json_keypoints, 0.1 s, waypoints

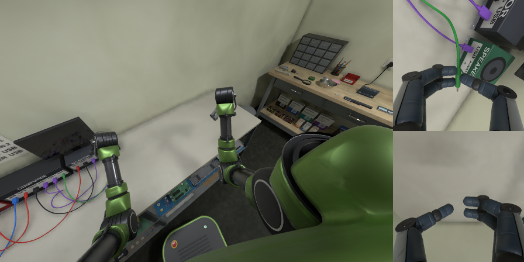R 583 -380 1046, 27 12 -96, -39 92 0, 16, tips 0 -17 130, 12 16 130, -12 16 130. L 688 253 952, 31 12 -94, 78 53 32, 4, tips 0 10 128, 12 -10 130, -12 -11 130. Base. Head -24 50. Camera 104 -32 1601, 58 -26 -77, -41 -91 0
{"right": {"points": [550.2, -394.4, 1160.8, 589.6, -396.9, 1046.1, 575.8, -363.9, 1046.2], "thumb": [0.0, -16.9, 129.8], "index": [11.5, 16.4, 130.5], "middle": [-11.5, 15.5, 130.3]}, "left": {"points": [651.1, 238.1, 1065.5, 697.3, 259.0, 956.1, 678.8, 246.4, 948.4], "thumb": [0.0, 10.4, 127.8], "index": [11.5, -10.3, 130.3], "middle": [-11.5, -10.5, 130.3]}, "base": [0.0, 0.0, 0.000], "head": [-0.420, 0.874]}

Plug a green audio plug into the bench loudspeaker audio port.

{"right": {"points": [551.6, -394.2, 1160.0, 590.9, -397.1, 1045.2, 576.9, -363.7, 1045.3], "thumb": [0.0, -16.9, 129.9], "index": [11.5, 17.0, 130.4], "middle": [-11.5, 15.4, 130.3]}, "left": {"points": [633.8, 233.7, 1063.6, 672.1, 253.5, 951.1, 660.9, 237.7, 946.3], "thumb": [0.0, 3.5, 124.0], "index": [11.5, -3.6, 127.0], "middle": [-11.5, -4.0, 127.2]}, "base": [-0.2, 0.4, 0.000]}
